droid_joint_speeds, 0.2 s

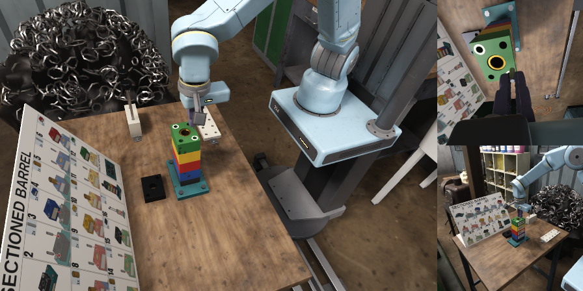R joints -30 31 -20 99 -4 62 77, 553 134 224, 0 0 -100, -100 -2 0, 6. Torso joints 539. Base. Camera 707 621 667, -29 -63 -72, -93 35 7

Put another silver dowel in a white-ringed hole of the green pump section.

[-0.10, 0.12, 0.00, -0.14, 0.06, 0.03, 0.22, 1.00, 0.000, 0.000, 0.000, 0.00]
